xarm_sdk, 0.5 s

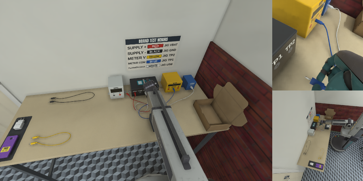R 713 32 49, 22 28 -93, 13 -96 -25, 0, tips 19 37 103, 20 58 104, 7 32 70, -7 28 64, -17 31 57. Base. Head 0 46. Camera 34 171 849, 69 0 -72, 0 -100 0
arm.set_servo_cartesian([712.9, 31.6, 49.2, -164.8, -14.4, 3.8])
arm.set_gripper_position(0)
arm.move_thumb(19.1, 37.0, 103.4)
arm.move_index(19.7, 57.9, 103.7)
arm.move_middle(6.9, 32.4, 69.9)
arm.move_ring(-7.5, 28.5, 64.1)
arm.move_little(-16.8, 31.0, 56.5)
base.move(0.0, 0.0, 0.0)
head.move(0.0, 46.1)

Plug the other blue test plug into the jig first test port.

arm.set_servo_cartesian([746.5, 37.1, 35.0, -164.9, -14.9, 4.2])
arm.set_gripper_position(1)
arm.move_thumb(18.9, 45.1, 97.3)
arm.move_index(20.9, 48.7, 98.5)
arm.move_middle(6.9, 32.4, 70.4)
arm.move_ring(-8.1, 28.6, 62.6)
arm.move_little(-16.1, 31.0, 56.9)
head.move(-0.1, 46.1)
